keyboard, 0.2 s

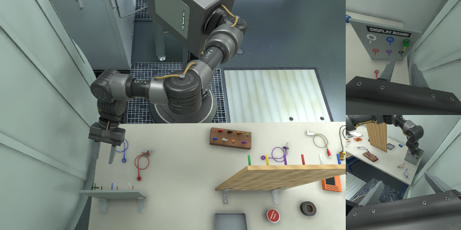R -271 604 707, 26 50 -83, -77 -41 -49, 110. L -241 815 196, -22 66 -72, -97 -9 22, 44. Base. Camera 1059, 1 91 41, 100 -1 0

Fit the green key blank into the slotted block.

L> a15 f14 s18 i1 q8 l3
